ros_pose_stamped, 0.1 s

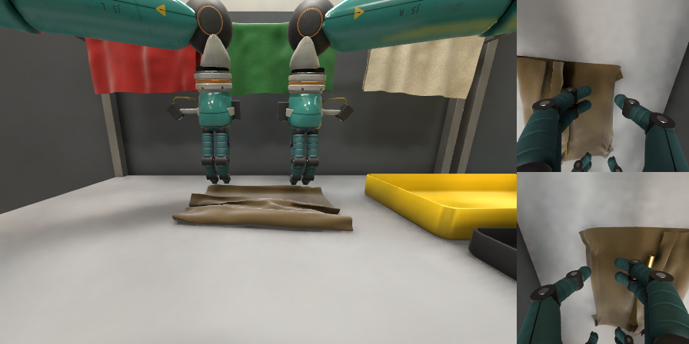R 557 -79 54, 21 0 -98, -98 0 -21, 33, tips 0 -26 145, 12 25 147, -12 25 147. L 556 73 56, 22 -1 -98, 98 -1 22, 33, tips 0 26 145, 12 -24 147, -12 -24 146. Base. Head 0 13. Camera 193 0 134, 98 0 -22, 0 -100 0
right_pose: {position: {x: 0.5565, y: -0.0791, z: 0.0541}, orientation: {x: -0.704, y: 0.703, z: -0.073, w: 0.075}}
right_gripper: {position: 0.0334}
right_thumb: {thumb_x: 0.0000, thumb_y: -0.0258, thumb_z: 0.1454}
right_index: {index_x: 0.0115, index_y: 0.0246, index_z: 0.1467}
right_middle: {middle_x: -0.0115, middle_y: 0.0248, middle_z: 0.1467}
left_pose: {position: {x: 0.5562, y: 0.0729, z: 0.0563}, orientation: {x: 0.706, y: 0.700, z: 0.074, w: 0.080}}
left_gripper: {position: 0.0330}
left_thumb: {thumb_x: 0.0000, thumb_y: 0.0257, thumb_z: 0.1454}
left_index: {index_x: 0.0115, index_y: -0.0244, index_z: 0.1467}
left_middle: {middle_x: -0.0115, middle_y: -0.0244, middle_z: 0.1464}
base: {forward: 0.0000, left: 0.0000, turn_left: 0.000}
head: {pan: 0.001, tilt: 0.219}

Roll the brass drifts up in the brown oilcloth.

right_pose: {position: {x: 0.5772, y: -0.0841, z: 0.0510}, orientation: {x: -0.705, y: 0.704, z: -0.061, w: 0.063}}
right_gripper: {position: 0.0338}
right_thumb: {thumb_x: 0.0000, thumb_y: -0.0262, thumb_z: 0.1455}
right_index: {index_x: 0.0115, index_y: 0.0249, index_z: 0.1468}
right_middle: {middle_x: -0.0115, middle_y: 0.0247, middle_z: 0.1470}
left_pose: {position: {x: 0.5747, y: 0.0790, z: 0.0532}, orientation: {x: 0.708, y: 0.701, z: 0.059, w: 0.064}}
left_gripper: {position: 0.0336}
left_thumb: {thumb_x: 0.0000, thumb_y: 0.0261, thumb_z: 0.1452}
left_index: {index_x: 0.0115, index_y: -0.0248, index_z: 0.1468}
left_middle: {middle_x: -0.0115, middle_y: -0.0247, middle_z: 0.1465}
base: {forward: 0.0000, left: 0.0001, turn_left: 0.000}
head: {pan: 0.001, tilt: 0.221}
